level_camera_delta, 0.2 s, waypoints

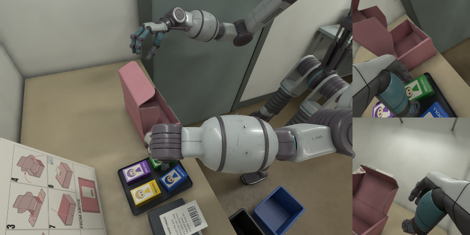R -112 473 784, -36 71 -60, -57 -68 -46, 52, tips 22 22 153, 30 94 154, 5 94 154. L -17 639 363, 5 99 -11, 46 -12 -88, 46, tips 22 -26 153, 30 -92 154, 6 -93 154. Base. Camera 1474, 5 75 66, 100 -7 0

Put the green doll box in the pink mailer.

R500500500t500500500i500500500m500501500 L501461497500500500485t500492499i500504500m500503500 B500500500
